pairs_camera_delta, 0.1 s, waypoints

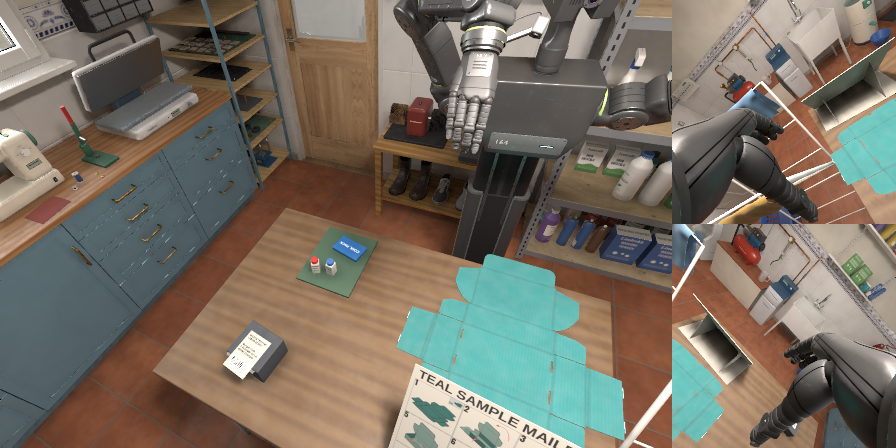R 230 -156 582, 9 69 72, -33 70 -64, 81, tips 13 -10 103, 18 89 104, 3 90 105, -11 90 102, -24 88 86. L 661 -30 568, 9 69 72, 33 -70 64, 81, tips 13 10 103, 18 -89 104, 3 -90 105, -11 -90 102, -24 -88 86. Base. Camera 1832, -9 -69 -71

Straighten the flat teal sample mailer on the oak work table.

R: position x=-1 y=+0 z=+0 rotation rx=+0.0 ry=+0.1 rz=+0.0 | L: position x=-4 y=+10 z=+1 | base forward=+0 left=+0 turn_left=+0.0
